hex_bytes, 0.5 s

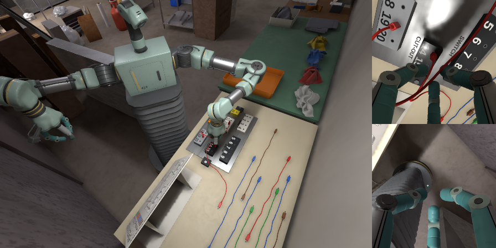R -535 519 361, 0 100 0, -91 0 42, 23, tips 0 -20 147, 17 9 146, -17 9 146. L 83 813 486, 0 100 0, 92 0 40, 20, tips 0 18 147, 16 -9 147, -16 -9 147. Base. Camera 947, -8 80 59, 99 10 0

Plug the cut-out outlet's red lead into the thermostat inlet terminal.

800800800800800800D6780080080080080080080080080074E7D67A47737CCC64DBE800800800800800800800800800800800800
